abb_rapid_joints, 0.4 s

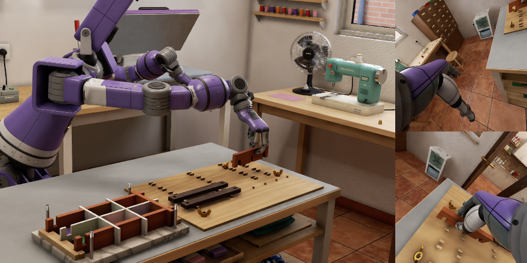R joints 118 12 -80 49 45 -88 80, 723 -142 86, 0 0 -100, 72 -69 0, 8, tips 15 36 124, 24 58 125, 6 59 125, -10 42 56. L joints 58 70 -8 131 63 -89 41, 456 302 121, 0 0 -100, -100 0 0, 96, tips 15 12 123, 21 -106 124, 4 -106 125, -13 -107 122. Torso joints 363. Base. Camera 624 -1987 654, -5 96 -27, 100 7 4
T_ROB_R: MoveAbsJ [117.8,12.0,-79.9,49.4,45.0,-88.4,79.6], vmax, fine, tool0;
T_ROB_R: g_MoveTo 7.7;
T_ROB_R: Set_thumb [15.0,35.9,124.2];
T_ROB_R: Set_index [23.8,58.2,125.4];
T_ROB_R: Set_middle [6.3,59.1,125.1];
T_ROB_R: Set_ring [-9.9,42.2,55.7];
T_ROB_L: MoveAbsJ [57.7,70.3,-8.3,131.0,62.9,-89.0,40.9], vmax, fine, tool0;
T_ROB_L: g_MoveTo 96.0;
T_ROB_L: Set_thumb [15.0,12.0,123.1];
T_ROB_L: Set_index [21.1,-105.6,124.2];
T_ROB_L: Set_middle [4.0,-106.2,125.3];
T_ROB_L: Set_ring [-12.6,-106.9,121.5];
Set_torso [362.7];
Set_base [0.0,0.0,0.0];

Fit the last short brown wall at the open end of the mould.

T_ROB_R: MoveAbsJ [117.8,12.5,-79.9,50.1,45.1,-88.6,79.8], vmax, fine, tool0;
T_ROB_R: g_MoveTo 0.0;
T_ROB_R: Set_thumb [16.2,47.2,120.6];
T_ROB_R: Set_index [22.7,52.3,123.4];
T_ROB_R: Set_middle [5.6,54.9,123.4];
T_ROB_R: Set_ring [-9.9,42.3,55.6];
T_ROB_L: MoveAbsJ [57.9,70.3,-8.4,131.3,62.9,-89.3,41.2], vmax, fine, tool0;
Set_base [-34.0,-33.0,1.6];
